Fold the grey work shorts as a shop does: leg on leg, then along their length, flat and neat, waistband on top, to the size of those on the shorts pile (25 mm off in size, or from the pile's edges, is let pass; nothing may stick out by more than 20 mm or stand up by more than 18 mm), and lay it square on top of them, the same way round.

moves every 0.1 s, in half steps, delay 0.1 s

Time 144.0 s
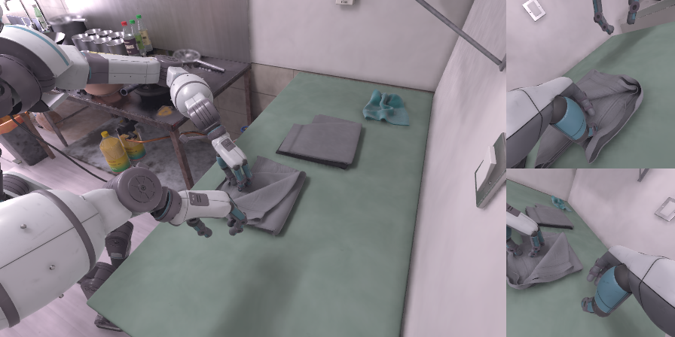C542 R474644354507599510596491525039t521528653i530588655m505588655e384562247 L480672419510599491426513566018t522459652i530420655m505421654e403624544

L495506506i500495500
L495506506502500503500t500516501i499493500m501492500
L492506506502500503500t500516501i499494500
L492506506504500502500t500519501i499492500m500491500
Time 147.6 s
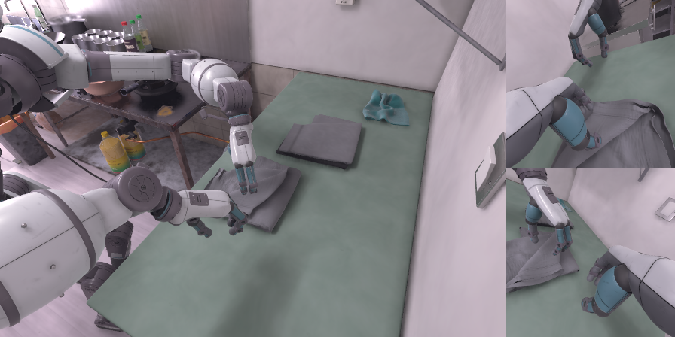C542 R473644354506599510596491525039t521528653i530588655m505588655e384562247 L488653402501600497475503597058t522481653i530403655m506402654e424613527

L520496455503522501500
L517498462503518501500t500496500i500504500m500505500
L515498468503514501500m500501500
L510498479t500492499i500506499m500502500
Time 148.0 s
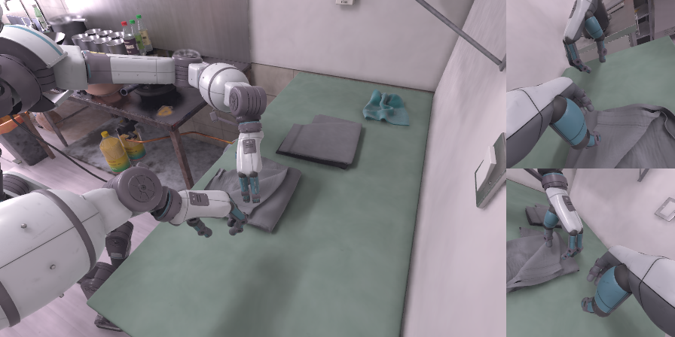C542 R474644354507599510596491525039t521528653i530588655m505588655e384562247 L492653393499600500490500600047t522476653i530408655m506408654e433613513

Lt500499500i500501500
Lt500497500i500503500m500502500
Lt500502500i500498500m500501500
hold
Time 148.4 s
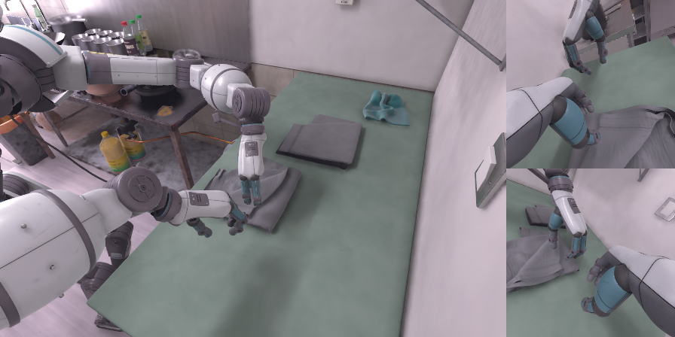C542 R473644354507599510596491525039t521528653i530588655m505588655e384562247 L493652392499600500491500600042t522473653i530411655m506409654e434613511

Li500498500
L498502497500504500500t500502500i500498500m500499500
L492504488497508499500
L489508481494512499500t500502500i500498500m500498500
L486516476493516500500m500498500e503514486
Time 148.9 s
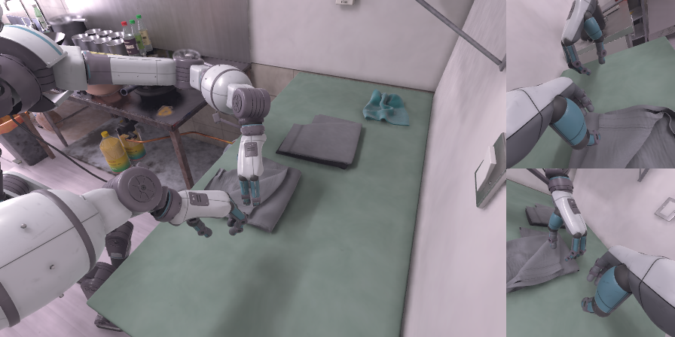C542 R473644354507599510596491525039t521528653i530588655m505588655e384562247 L492653390500600499495501600046t521475653i530408654m506409654e434614510

L486522473491520501500t500503500i500498500m500497500
L489532476491522501500i500498500
L492538484491520501500i500498500m500498500
L495544493493514500500
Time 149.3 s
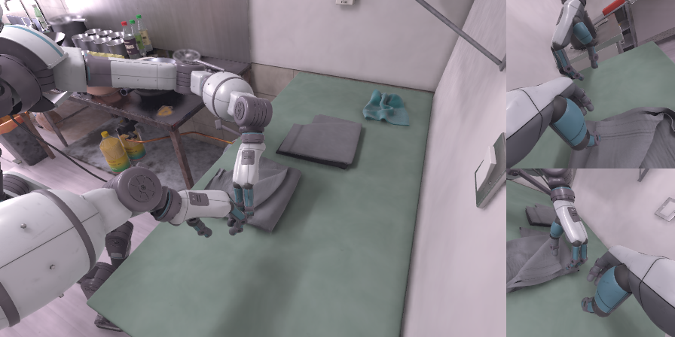C542 R473644354507599510596491525039t521528653i530588655m505588655e384562247 L489657386499600494507506600050t521477653i530407654m506406654e434618507

L498542497497508499500t500501500
L499540498
L499534498500502500500
L500528500
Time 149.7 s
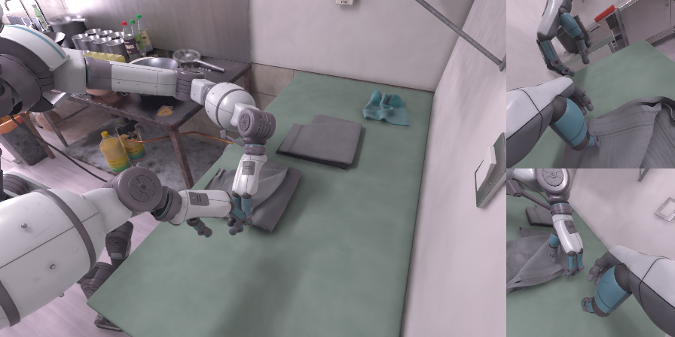C542 R473644354507599510596491525039t521528653i530588655m505588655e384562247 L489666384498600491514509599052t521479653i530406654m506405654e432624505

L501520502e497504502
L501508502
hold
hold
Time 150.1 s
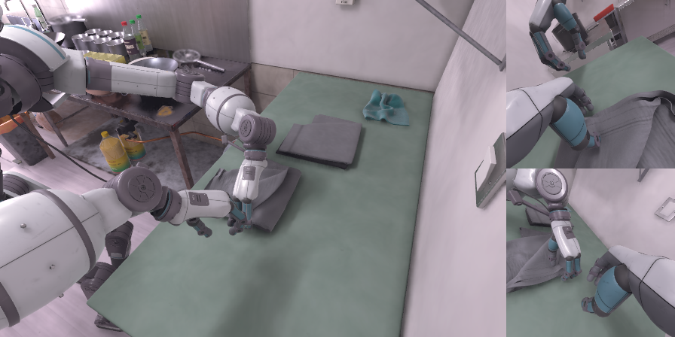C542 R473644354507599510596491525039t521528653i530588655m505588655e384562247 L489669385498600491515509598052t521478653i530405654m506405654e432624505

L500504500t500501501
hold
hold
hold
Lt500502500
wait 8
Lt501502500
hold
hold
hold
L499506503503502501500t500499500
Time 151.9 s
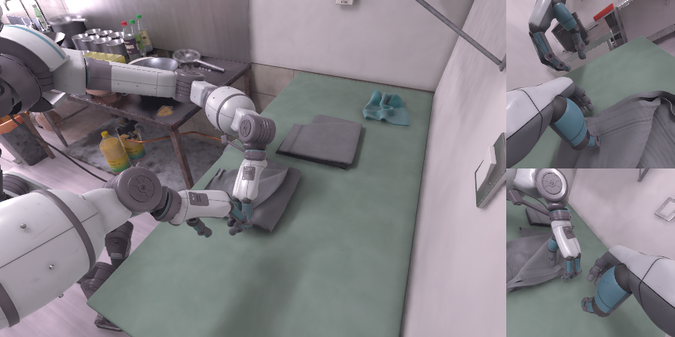C542 R473644354507599510596491525039t521528653i530588655m505588655e384562247 L489669384498600491515509599053t521479653i530405654m506405654e432624505

L498506504506506498500t500496500i500502500m500501500
L498504504504508499500t500499500i500501500
L499504506502508499500t500497500i500504500m500505500
L499504506500508500500t500497500i500504500
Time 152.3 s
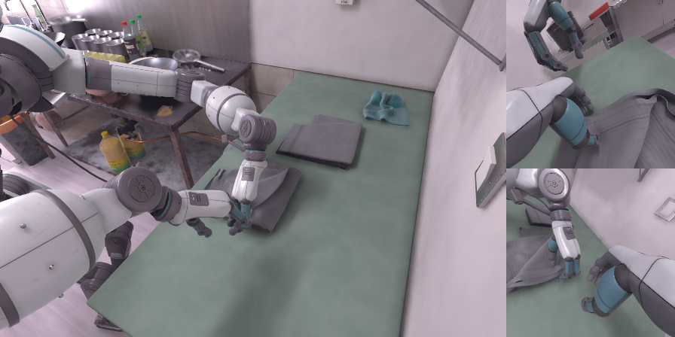C542 R473644354507599510596491525039t521528653i530588655m505588655e384562247 L488670385499600494519506598049t521476653i530407654m506406654e433623504

L499504506498510501500t500497500i500504500m500505500
L499504506498510501500t500497500i500504500m500504500
L500504507498508501500t500499500i500501500m500501500
Lt500496500i500503500m500501500
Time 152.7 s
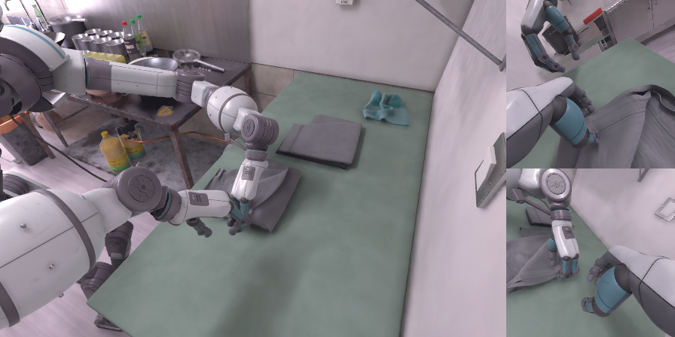C542 R473644354507599510596491525039t521528653i530588655m505588655e384562247 L488670386498600494526506596038t522471653i530412654m506412654e433624503

L501504504t500494499i500505499m500502499
L502504506m500503499
L502504506498500501500t500495499i500504499m500503499
L502504506t500496500
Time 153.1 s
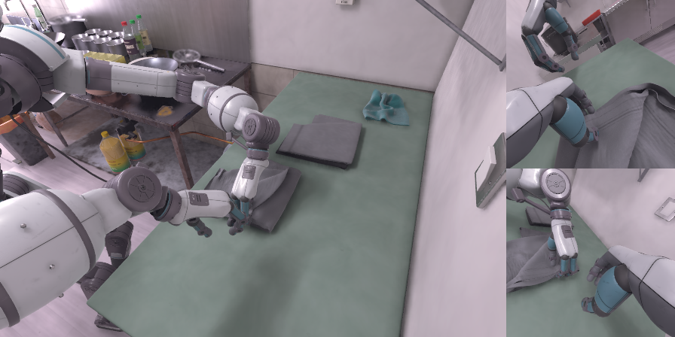C542 R473644354507599510596491525039t521528653i530588655m505588655e384562247 L488670387498600494526507596031t522467652i530416654m506414654e433624504

Li500502500m500502500
L501502504498500501500t500497500
L502504506t500497499i500503500m500503500
L502504506498500501500t500497499
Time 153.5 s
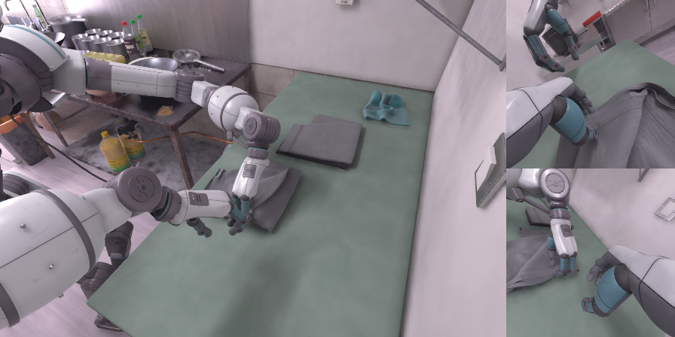C542 R473644354507599510596491525039t521528653i530588655m505588655e384562247 L489670388498600492526508596027t522464652i530417654m506416654e433624504

L502504506497500499500t500497500i500503500
L500502507m500502500
L500502507498500501500
L502504506497500502500t500498500i500503500m500503500
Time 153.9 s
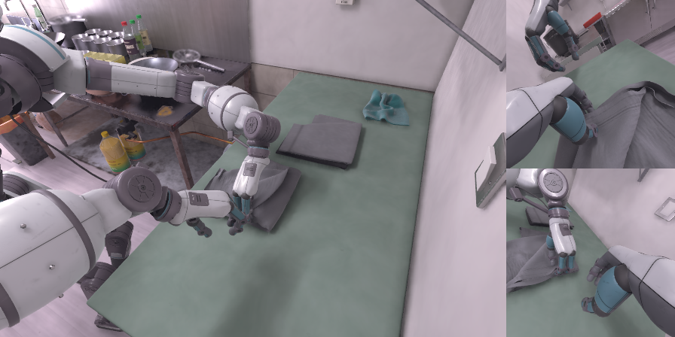C542 R473644354507599510596491525039t521528653i530588655m505588655e384562247 L489670389498600491526509596021t522460652i530420654m506418654e432625505

L502504506
L503504508496500501500t500498500i500503500m500503500
L502504506i500503499m500503500
L502504506t500499500i500503499
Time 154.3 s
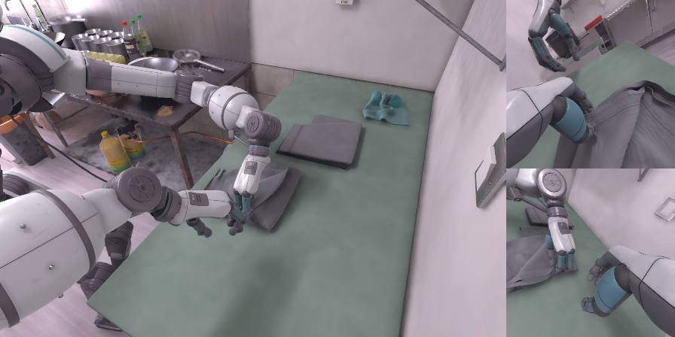C542 R473644354507599510596491525039t521528653i530588655m505588655e384562247 L489670390497599488526512596017t522458651i530421654m506420654e431626506

L502504506t500499500i500504499m500503499
hold
hold
L501502502m500503500
L501500502
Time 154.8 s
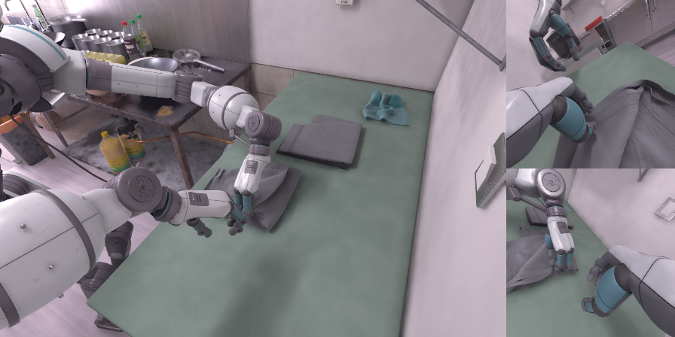C542 R473644354507599510596491525039t521528653i530588655m505588655e384562247 L489670391497599488526512596012t522455651i530424653m506421654e431626507

Lt500499500i500502500
L500498500
L500496500m500502499
L500494500i500502500m500503499
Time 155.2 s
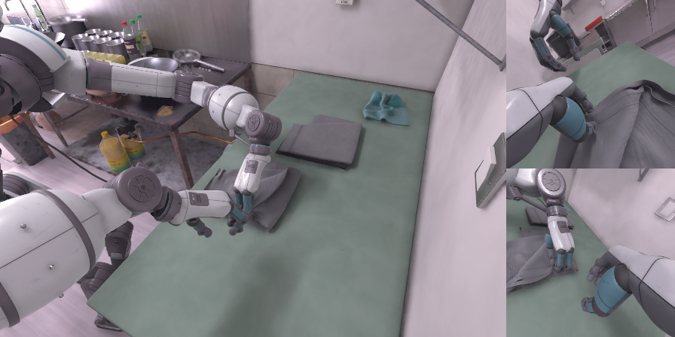C542 R473644354507599510596491525039t521528653i530588655m505588655e384562247 L489669391497599488526512596010t522455651i530425653m506423654e431626507

Lt500499500
hold
Li500502500m500502500
Lt500499500
Lt500498500m500502500
Li500502499
L500498500t500498500m500502499
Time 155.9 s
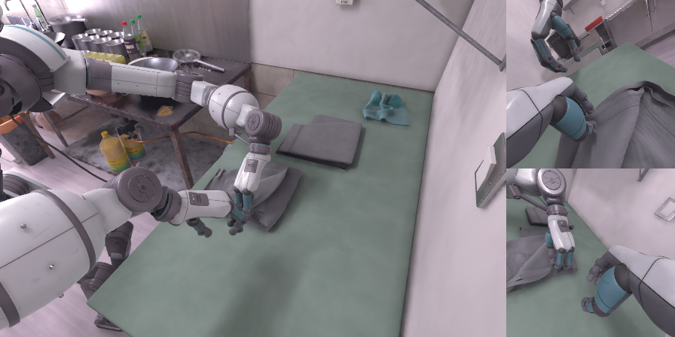C542 R473644354507599510596491525039t521528653i530588655m505588655e384562247 L489669391497599488526512596006t522453651i530427654m506425654e431626507

L500494500i500502500
L501492502i500502500m500502500e502490503
L501490502t500499500m500502500
L500488500t500498500m500503500
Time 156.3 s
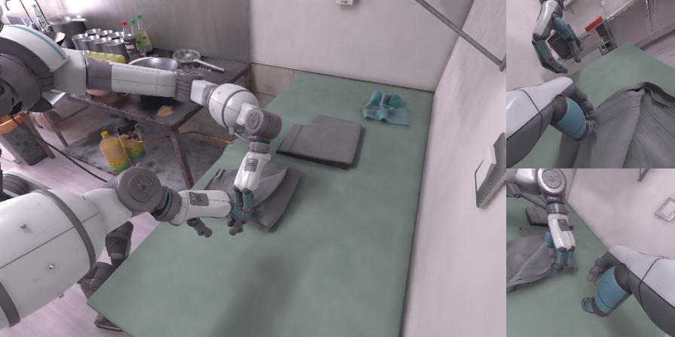C542 R473644354507599510596491525039t521528653i530588655m505588655e384562247 L489668391497599488526512596004t522453651i530429654m506426654e431625507

L500488500i500502499
L500488500
L500486500t500497499m500502499
L500488500i500502500
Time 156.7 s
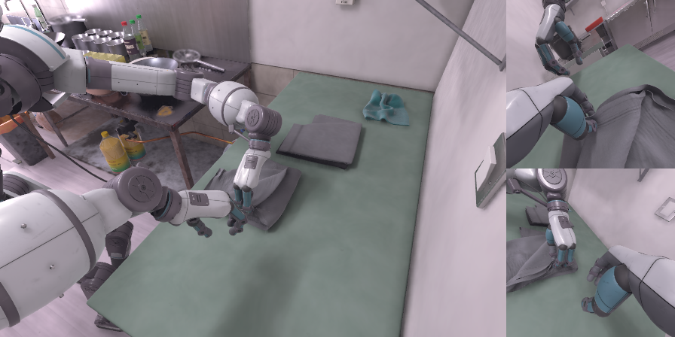C542 R474644354507599510596491525039t521528653i530588655m505588655e384562247 L489665391497599488526512596002t522452652i530430653m506428654e432623507

L501490502
Lm500501500
L500498500
hold
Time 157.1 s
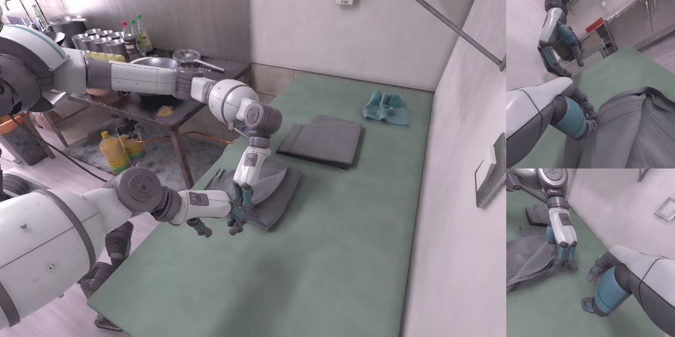C542 R473644354507599510596491525039t521528653i530588655m505588655e384562247 L489663391497599488526512596001t522451651i530430654m506429654e432623507

Lm500501500
Lt500496499i499503499m500502500
L500510500t500494498i499504498m500502499
L500518500i500505498m500502499
L500526500i500505499m500502499
L500524500
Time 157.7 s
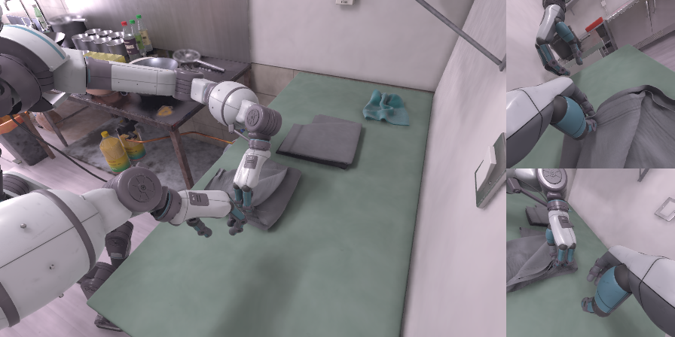C542 R473644354507599510596491525039t521528653i530588655m505588655e384562247 L489666391497599488526512596000t522451651i530430653m506430653e431624507

L499522498
L498518497
L497512495498500501500t501497499i500502499m500501500
L497506495t500503501i500498500m500498501
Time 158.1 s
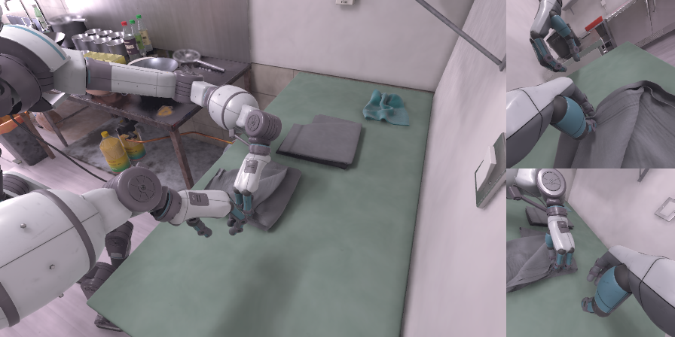C542 R473644354507599510596491525039t521528653i530588655m505588655e384562247 L489669391497599488526512596000t521451651i530431654m506430653e431626507

L498504494497500502500t500509502i500493501m500494501
L498502494496500501500t500507502i500495501m500496501
L499502496491500501500t500510502i500492501m500493501e495506503
L500500500486500505500t500507501i500496500m500496500
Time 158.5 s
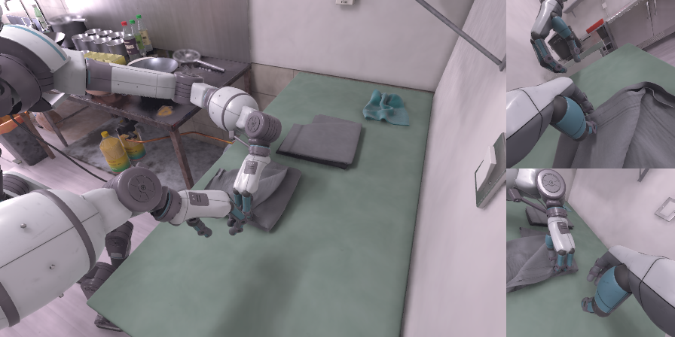C542 R473644354507599510596491525039t521528653i530588655m505588655e384562247 L489669389496599485526515595009t521456653i530426654m506426654e430627506

L501500502482500505500t500511501i500493500m500494500
L502500503477500506500t500507501i500499500m500499500
L502500506476500507500t500508501m500499500
L504502509476500507500t500507501
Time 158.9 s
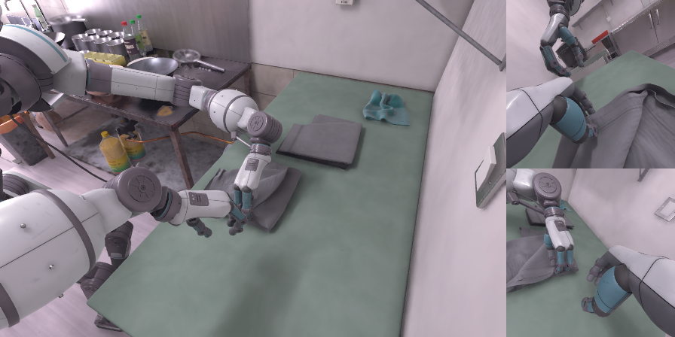C542 R473644354507599510596491525039t521528653i530588655m505588655e384562247 L489668389493596472525529592021t521462653i530420655m506421655e428631508

L503504508
L501504504494500502500
hold
L501504502
hold
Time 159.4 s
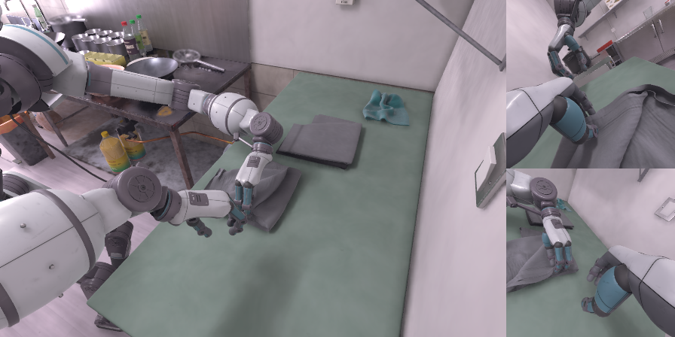C542 R473644354507599510596491525039t521528653i530588655m505588655e384562247 L489668389490593464525537589021t521463653i530422655m506421654e425635508

hold
L502504503498500501500t500503501i500502500m500502500
L502506506495500503500t500497500i500504500m500504500
L503506508492500503500
L503506508492500503500t500497500i500504500m500505500
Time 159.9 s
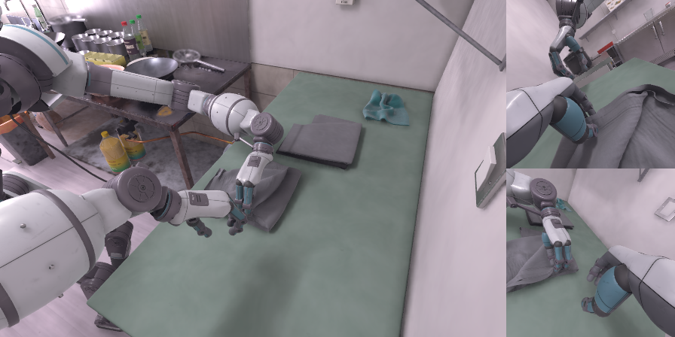C542 R473644354507599510596491525039t521528653i530588655m505588655e384562247 L489668390489592461524540588014t521459653i530425655m506424654e424637509

L503506508492500503500t500498501i500503500
L503504508489500502500t500499501i500504500m500504500
L502504506491500501500t500498501
L502506506494500502500t500499499i500503499
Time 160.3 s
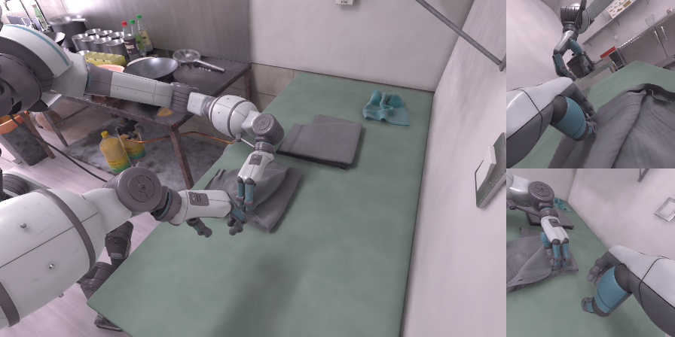C542 R473644354507599510596491525039t521528653i530588655m505588655e384562247 L489669391488589456524546586006t522455653i530428655m506428655e422639509

Lt500495498i500506498m500504499
L502504503t501491497i500508497m500505498
L501500502t501492498i500507498
hold
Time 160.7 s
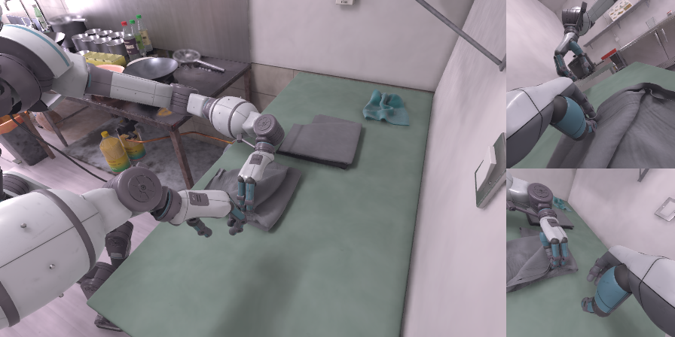C542 R473644354507599510596491525039t521528653i530588655m505588655e384562247 L489669392487588455524547585000t522451652i530432654m506432654e422640509

L500498500
hold
L501498502t501493498
L501498502
L500494500e503492505
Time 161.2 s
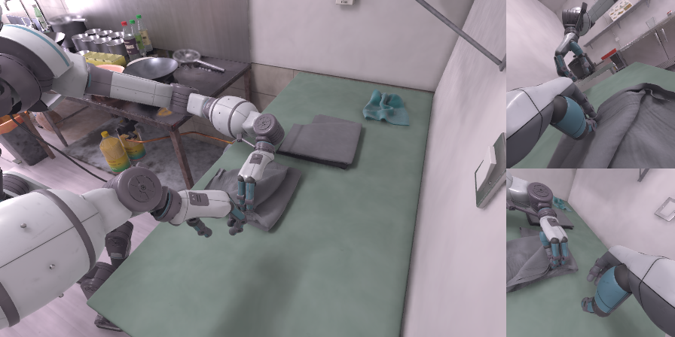C542 R473644354507599510596491525039t521528653i530588655m505588655e384562247 L489669392487588455524547585000t522451652i530432654m506432654e422640509

L500490500m501503499
L500484500
L500482500i500507498
L500478500
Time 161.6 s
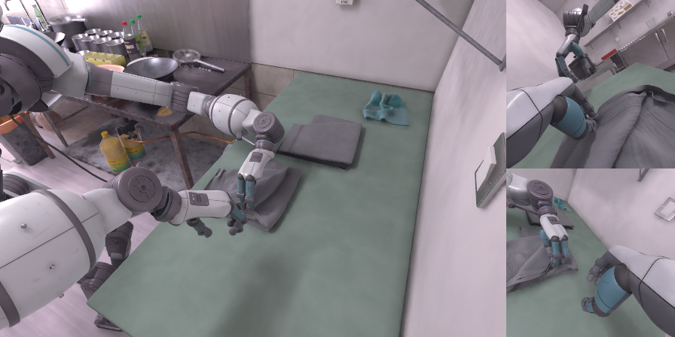C542 R473644354507599510596491525039t521528653i530588655m505588655e384562247 L489667392487588455523547585000t522451652i530432654m506432653e422638510

L500478500
L500484500t501492498
hold
hold
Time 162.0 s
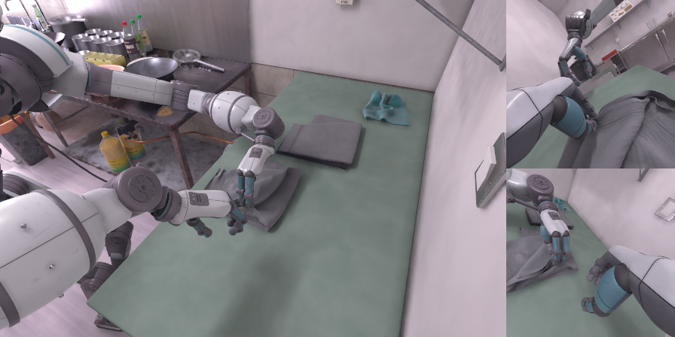C542 R473644354507599510596491525039t521528653i530588655m505588655e384562247 L489663392487588455524547585000t522452652i530432654m506433653e423637510

Lm500503499
hold
R503500501t500501500i500499500m500499500 Lt501493498
R513500505502498499500t500503500i500498500 Lt500495499i499505499m500501500
R525502512504496499500t500501500i500499500 Lt500496499
R537506518504494499500 Lt500497499i499504499
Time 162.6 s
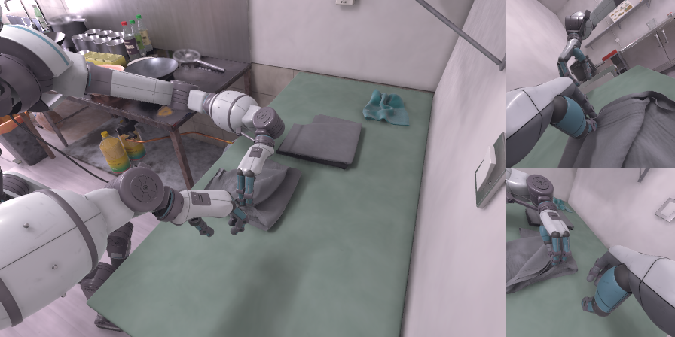C542 R475644354507599511596491525037t521530653i530586655m505587654e384562247 L489663392487588455524547585000t522452653i530432655m506433654e423637510

R545508523504492499500t500503500i500498500m500498500
R550510527506490498500t500501500i500499500
R552512530506490498500t500504500i500495500m500495500e542496527 Lt501497499
R553516534506490498500t500504500i500495500m500495500e549500532
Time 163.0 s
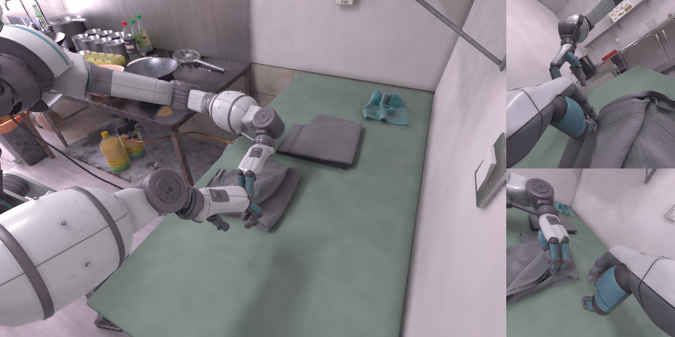C542 R486646360506599516594489532033t521532653i530585655m506585654e393562253 L489663392487588455524547585000t521453653i530432655m506433654e423637510

R551520540508490497500t500505500i500494500m500494500e550504534 Li500503499
R548524545508490497500t500507500i500495500m500495500e551510536
R541528549506490498500t500509500i500495500m500495500e550510538 Lt500497500
R539528558504492499500t500509500i500495500m500495500e556512544 Le502502503
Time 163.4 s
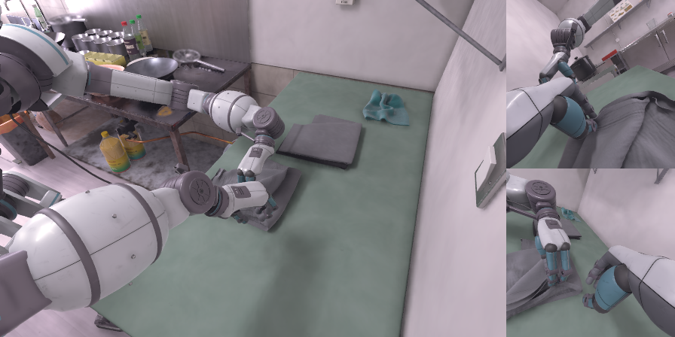C542 R495650370506598520592487538018t522539653i530578655m506578655e404562261 L490662392488588455524547585000t521453653i530432655m506433654e423637510

R537534562502494499500t500503500i500495500m500495500e557518548 Le499500503
R536528556501494497500t500503500i500495500m500495500
R520544540500494500500t500503500i500495500m500495500
R511542519t500503499i500498499m500499499 Lt501497499
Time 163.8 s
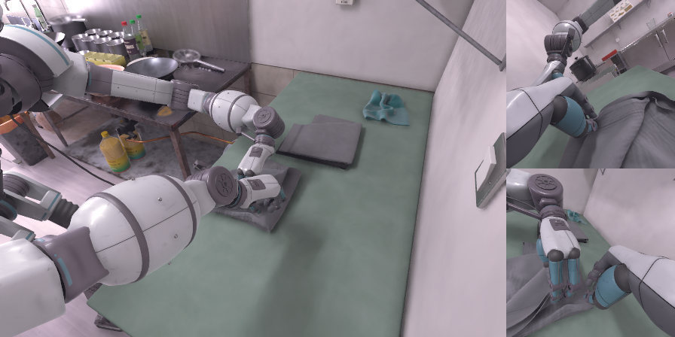C542 R502658381504598521590487542007t522544653i530572655m506572655e415566270 L489663392487588455524547585000t521453653i530432655m506433654e423637510

R502540503t499500500i500499500m500499500
R498538494t500499500i500499500
R494536492t500502500i500497500m500498500
R493530490t500500501i500499500m500499500
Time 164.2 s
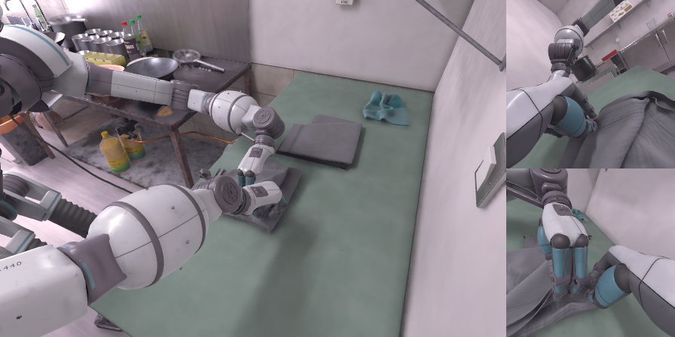C542 R502665381505598521590487542005t521545653i530570655m506571655e416572270 L489663392487588455524547585000t521453653i530432655m506433654e423637510

R493526490t500501500i500499500
R497522492t500502499i500498499m500498499
R497520495t500503499
hold
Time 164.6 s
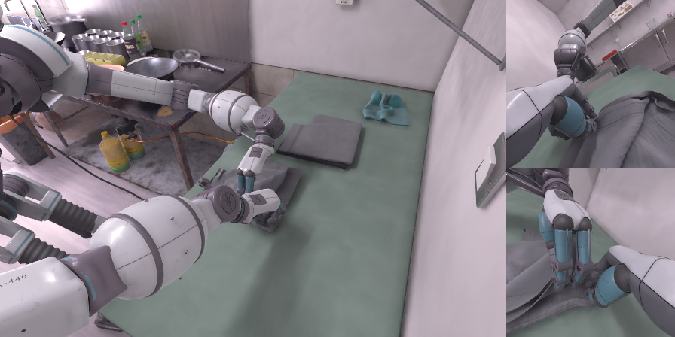C542 R501670379505598521590486542001t522548653i530568654m506570654e415574269 L489663392487588455524547585000t521453653i530432655m506433654e423637510

Ri500499500m500499500
R500502500
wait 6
L499494503500494500500
L495488506503490501500t501494498i500505498m500502499
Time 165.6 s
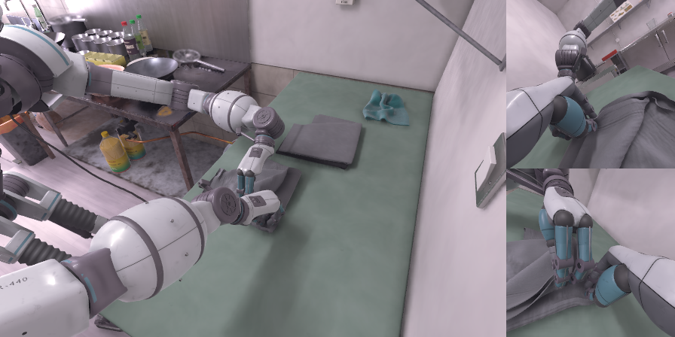C542 R501670379505598521590486542000t522549652i530567654m506569654e415575269 L489663392488588455523547585000t521453653i530432655m506433654e423637511

L492482513504488499500t501492497i500506498m500503499
L491480516504486499500
L490478517504482499500
L488480518506480498500
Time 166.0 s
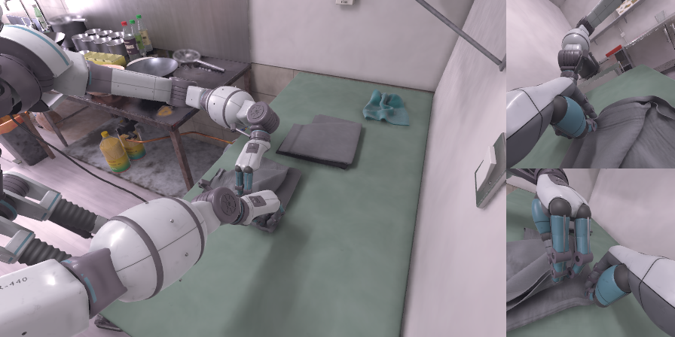C542 R501670379505598522589486542000t521549652i530567654m506569654e415575269 L488659394491589456516545588000t521452653i530433654m506434654e421635516

L486480519506480498500
L486484522504478499500
L485486527503476501500t501492498e470476555
L483490531503474501500
